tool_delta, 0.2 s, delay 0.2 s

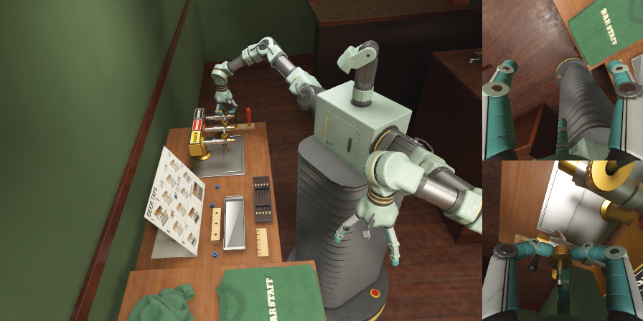R -167 1003 1577, 0 100 0, -99 0 11, 27, tips 0 -23 132, 13 13 131, -19 14 133. L 273 753 548, 0 100 0, -100 0 3, 142, tips 0 82 147, 71 -41 147, -71 -41 147. Base. Camera 1204, -5 65 76, 100 8 0

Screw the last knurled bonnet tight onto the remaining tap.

R499499500500500501511t500495500i508502501m495502500 L500500500 B500500500
